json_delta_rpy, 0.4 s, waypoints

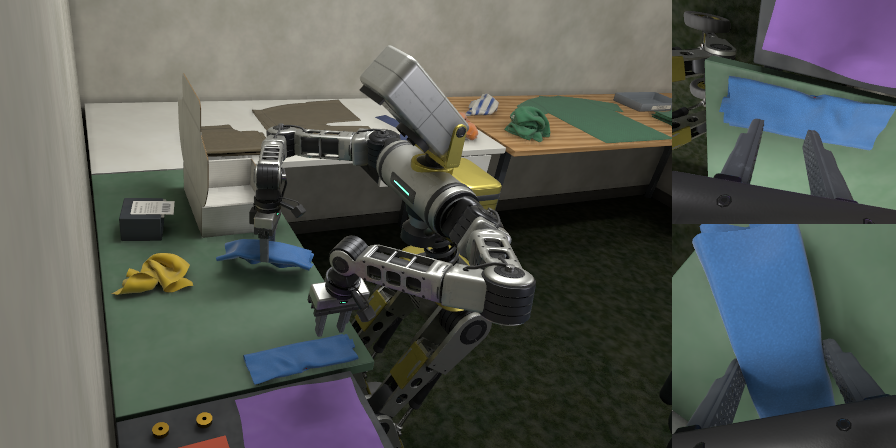R 393 -139 83, -4 3 -100, 48 88 0, 72. L 368 222 114, 0 -18 -98, 100 -1 0, 39. Base. Camera 790 1038 895, -38 -78 -50, -92 38 11

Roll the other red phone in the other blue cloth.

{"right": {"position": {"x": 0.3, "y": -29.8, "z": 0.0}, "rotation": {"roll": -0.4, "pitch": 0.1, "yaw": 16.4}, "grip": 0.60}, "left": {"position": {"x": -0.1, "y": 0.0, "z": 0.1}}}
